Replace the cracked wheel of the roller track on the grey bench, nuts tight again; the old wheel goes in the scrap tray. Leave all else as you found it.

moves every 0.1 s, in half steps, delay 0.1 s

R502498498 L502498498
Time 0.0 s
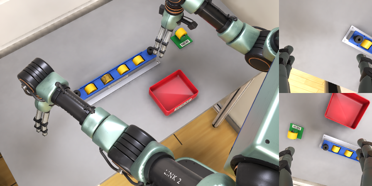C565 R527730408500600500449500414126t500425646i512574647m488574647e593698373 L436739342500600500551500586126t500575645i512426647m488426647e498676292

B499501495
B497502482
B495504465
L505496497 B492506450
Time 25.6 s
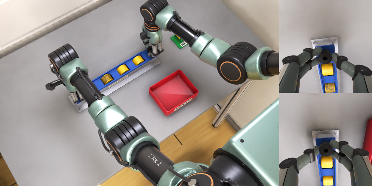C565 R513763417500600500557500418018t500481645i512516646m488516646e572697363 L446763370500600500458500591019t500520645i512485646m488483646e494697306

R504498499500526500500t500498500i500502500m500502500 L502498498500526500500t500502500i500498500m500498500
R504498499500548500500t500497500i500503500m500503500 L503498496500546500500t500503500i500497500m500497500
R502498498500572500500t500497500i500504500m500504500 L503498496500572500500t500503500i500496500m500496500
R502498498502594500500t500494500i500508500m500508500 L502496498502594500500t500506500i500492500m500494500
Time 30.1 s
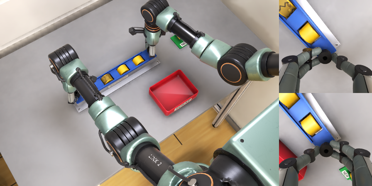C565 R513763416500600500486500599018t500482644i512517645m488517645e572698362 L446763369500600501498501400018t500519645i512484646m488484646e494698305

R502496500500388500500 L504496499500388500500t500482493i500515494m500514495
R502496500500388500500 L504496499500388500500t500480491i500517493m500516494
R502496500500388500500 L504496499500388500500
R502496500500386500500 L502496498500386500500
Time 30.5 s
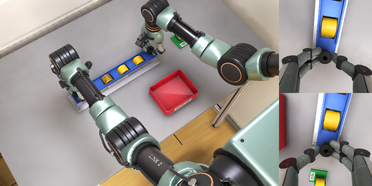C565 R514763416500600500418500557018t500482644i512517645m488517645e572698362 L446763369500600501571500430018t500519645i512484646m488484646e494698305

R502496500500386500500 L502496498500386500500
R502496500500388500500 L502496500500388500500
R500496500500386500500 L502496500500386500500t500483493i500515494m500514495
R500496498500388500500 L502496498502390500500t500481491i500517493m500515494
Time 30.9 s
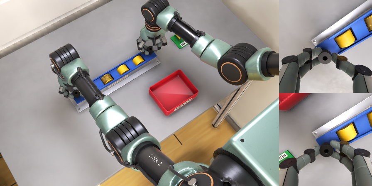C565 R514763417500600500403500477018t500482644i512517646m488517645e572698362 L446763370500600500600500506018t500519645i512484646m488484646e494698305

R500496498500388500500 L502496498502388500500
R500496498500390500500 L502496498500388498500
R500496498500388500500 L502496500500386498500t500483493i500515494m500514495
R500496498500386500500 L502496498500388500500t500481491i500517493m500516493
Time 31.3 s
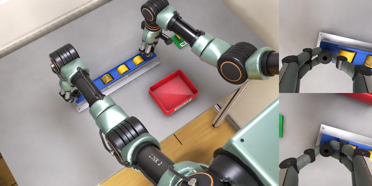C565 R513763417500600500450500414018t500482644i512517646m488517645e572698363 L446763370500600500564500577018t500519644i512484646m488484646e494698305

R502496498500388500500 L502496498500390500500
R503498496500386500500 L502496498500386500500t500483493i500515494m500514495
R502498498500396500500 L502496498500396500500t500482492i500516493m500514494
R502494498500434500500 L502494498500434500500t500481492i500517493m500515494
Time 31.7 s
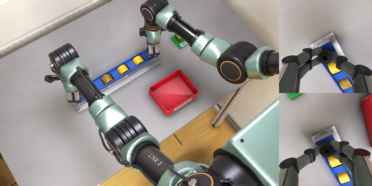C565 R513763417500600500530500405018t500482644i512517646m488517645e572697363 L446762370500600500486500599018t500519644i512484646m488484646e494697306

R502490498 L502490498500474500500
R503492496502496500500 L502490498t500483493i500515494m500514495
L502494498t500488495i500512495m500510496
hold
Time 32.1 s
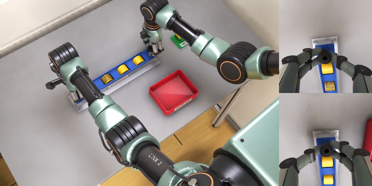C565 R513762417500600501557500418018t500482644i512517646m488517645e572698362 L446761370500600500457500590018t500519644i512484646m488484646e494697306

Lt500487495i500511496
R502496500
R502488500 L502488498
R506480501 L499480496
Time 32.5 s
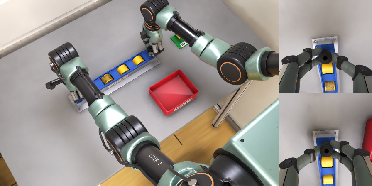C565 R513761417500600501557500418018t500482644i512517646m488517645e572698362 L446761370500600500458500591018t500519645i512484646m488484646e494697306

R519476507 L488476486
R535480520500504500500 L472480469
R557500535500508500500 L453500452
R572524546500512500500 L438526442
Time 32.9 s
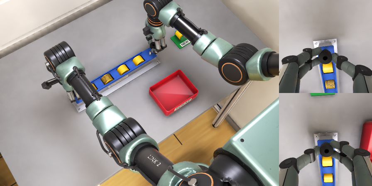C565 R517758419500600501556500417018t500482644i512517646m488517645e574699363 L443758367500600500458500591018t500519645i512484646m488484646e492698304

R559556538498512500500 L451556454
R537574524500508500500 L470574471
R517566511500504500500 L490566488t500485494i500512495m500511496
R506546501 L499544496t500483493i500514494m500512495
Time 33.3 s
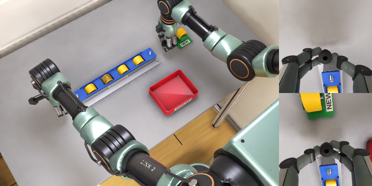C565 R528768427500600500550500413018t500482644i512517646m488517645e581702368 L432768358500600500458500591018t500519645i512484646m488484645e485696300

R502520498 L502520498t500481492i500515494m500514494
Lt500482493i500514494m500513495
Lt500487495i500511496m500509497
hold
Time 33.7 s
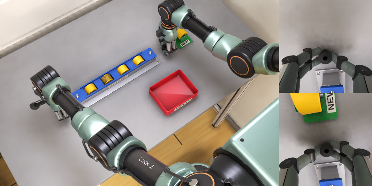C565 R529775428500600500549500413018t500482644i512517646m488517645e581701369 L432775358500600500458500591018t500519644i512485646m488484645e484694301

Rt500515494i500488496m500488496 Lt500490496i500508497m500507497
Rt500505498i500496499m500496499 Lt500496499i500503499m500503499
R500496498t500499500i500501500m500501500 L502494498t500501500i500499500m500499500
Rt500498500i500502500m500502500 Lt500502500i500498500m500498500
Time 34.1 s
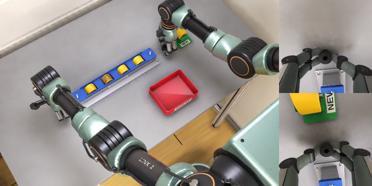C565 R529775427500600500549500413020t500481645i512518646m488518646e581701369 L432775358500600500458500591020t500520645i512484646m488483646e484694301

Rt500497500i500503500m500503500 Lt500503500i500497500m500497500
Rt500497500i500504500m500504500 Lt500504500i500496500m500496500
R502496498t500487500i500513500m500513500 Lt500512500i500486500m500487500
R502490498t500485500i500515500m500514500 L505490497t500520501i500479501m500479501
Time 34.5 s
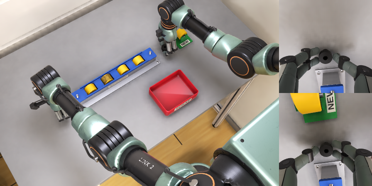C565 R528775427500600500549500413027t500477645i512522646m488522646e581701369 L432775358500600500458500591028t500524645i512480646m488480646e484694301

R503480496 L505480497t500519501i500478501m500478501
R503462496t500494500m500506500 L505458497t500513500
R503450496500506500500m500503501 L506438499502504500500i500492500m500492500
R502458498500530500500t500499501 L519436509500522500500
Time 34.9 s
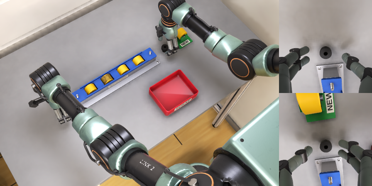C565 R528769427500600500549500413054t500464645i512535646m488535646e582702368 L432769358500600500458500591070t500545646i512457647m488457647e485696299

R502472498500558500500 L535442524500546500500
R502482500500586500500 L551464538500578498500
R504486501500604500500 L560486544500600498500
R502486500500614500500 L566494547500612500500
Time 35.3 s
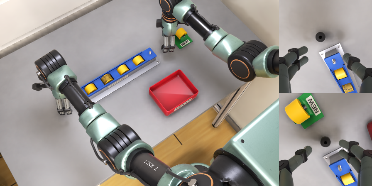C565 R529763427500600500491500400056t500463646i512535646m488536647e582702367 L442759365501600501510499600073t500546645i512456647m488456647e491699302

R502488498500616500500 L566496545500614500500
R502486498500616500500 L566498545500614498500
R503488496500614500500 L564498546502614498500
R502488498502612500500 L564498546504614499500
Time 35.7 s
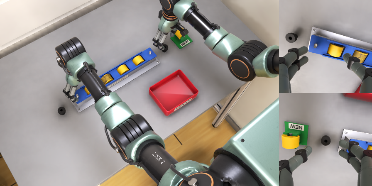C565 R529761427500600500420500440056t500463646i512535646m488536647e582702367 L455759375502600500580498560073t500546645i512456647m488456647e499697309

R500490498502616500500 L566498547502616498500
R500490498500616500500 L564496544502614498500
R502490498500614502500 L562496544504614499500
R502492498500616502500 L559500540505616497500
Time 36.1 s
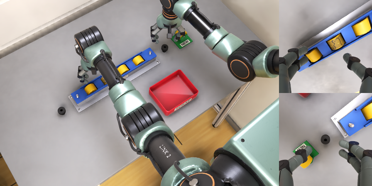C565 R528760427500600500401500510056t500463646i512535646m488536647e581702367 L467759384503600500599497490073t500546645i512456647m488456647e504695314

R502494498500612500500 L549504534504612499500
R500494498500592500500 L533508521504592499500
R501494496500572500500 L522512512504570499500
R501496496500540500500 L510508504502538498500
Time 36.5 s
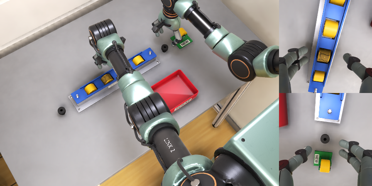C565 R529759428500600500434500575056t500463646i512535646m488536647e582702367 L476761391504600500566497425073t500546645i512456647m488456647e507690319

R501496496500514500500 L504502499500514498500
hold
hold
hold
hold
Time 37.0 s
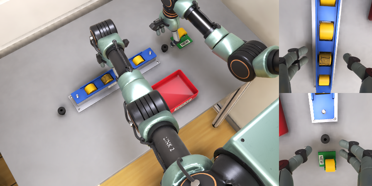C565 R529758427500600500443500582056t500463646i512535646m488536647e582702367 L477762391505600499557497418073t500546645i512456647m488456647e507689320

L501496494
hold
hold
L501498496
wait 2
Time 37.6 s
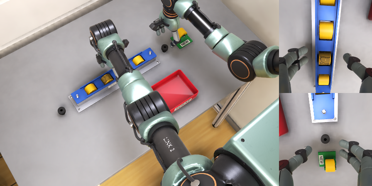C565 R529758427500600500443500582056t500463646i512535646m488536647e582702367 L477762391505600499557497418073t500546645i512456647m488456647e507689320

L503514496502498502500t500491500i500508500m500508500
L503530494503498505500t500488500i500511500m500512500
L503532494503500505500t500488500i500512500m500512500
L503522496503500505500t500488500i500512500m500512500
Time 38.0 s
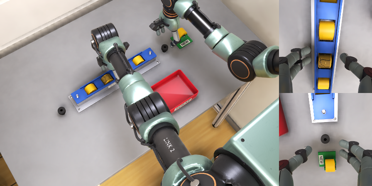C565 R529758427500600500443500582056t500463646i512535646m488536647e582702367 L477766391503600501558499418057t500537645i512463647m488464647e507690319

Lt500495499i500504499m500504499
Lt500480494i500516496m500515496
Lt500465485i500527491m500527491
Lt500457477i500535486m500536486
Lt500458478i500535486
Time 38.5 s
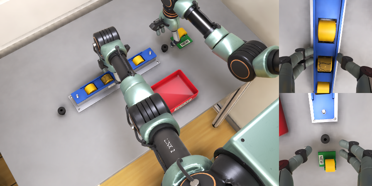C565 R529758427500600500443500582056t500463646i512535646m488536647e582702367 L477768391502600502558500418042t500529645i512470646m488470646e508691319

Li500536486m500536486
L501490496500500498500
L501482496
L501474496503500496500
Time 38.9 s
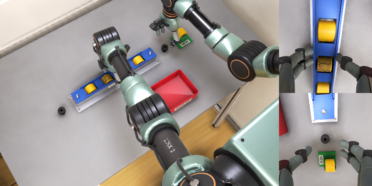C565 R529758427500600500443500582056t500463646i512535646m488536647e582702367 L477768391502600502558500418041t500528644i512470646m488470646e508691319

L503472496
L501470496
R500498498 L501468496500500498500t500460480i500535487m500535487
R493500495500504500500 L490462488
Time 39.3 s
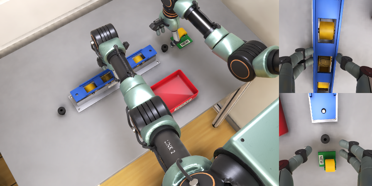C565 R529758427500600500443500582056t500463646i512535646m488536647e582702367 L477763391504600503558500418041t500528644i512470646m488470646e509693318

R481500489500508500500 L477458478
R469500481500512500500 L455466465
R457500475502514500500 L437476452
R448502472502516500500 L426484444
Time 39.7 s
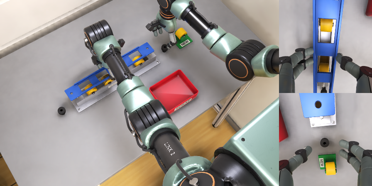C565 R525759426500600500447500585056t500463646i512535646m488536647e579701367 L472756387505600503558500418041t500528644i512470646m488470646e507695315

R440502468500516500500 L424488442
R446502471500516500500 L428490444500500502500
R455502475500516500500 L437492452
R469500481500514500500 L453492464
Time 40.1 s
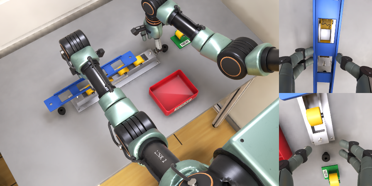C565 R512760419501600500459500591056t500463646i512535646m488536647e570694366 L454753374504600503558500418041t500528644i512470646m488470646e497698307

R480498487502510502500 L470492475
R491498493 L488494486
L497496493
hold
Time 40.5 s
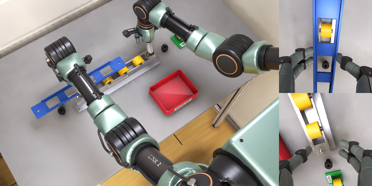C565 R507761417500600501465499594056t500463646i512535646m488536647e568692365 L447753370504600503558500418041t500528644i512470646m488470646e494698305

hold
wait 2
L504496499
hold
L504496499
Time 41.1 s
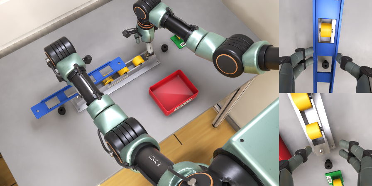C565 R507761417500600501465499594056t500463646i512535646m488536647e568692365 L447753370504600503558500418041t500528644i512470646m488470646e494698305

hold
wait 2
B500501505
B499503518
B498506535
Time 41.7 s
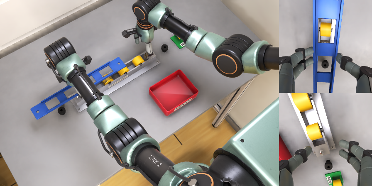C565 R506761417500600500464499593056t500463646i512535646m488536647e567692365 L447753369504600503559500419041t500528644i512470646m488470646e494698304

B497509551
R499496492500500498500 L497498491502500498500 B497510559
B497510560
B498509552
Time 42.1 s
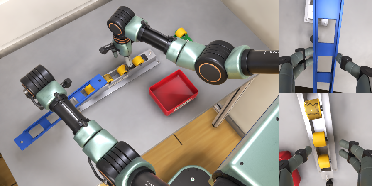C565 R484761400501600500450500587056t500463646i512535646m488536647e554692359 L433753343504600504570500429041t500528644i512470646m488470646e490698289

L506494503 B498507539
B499504520
hold
hold
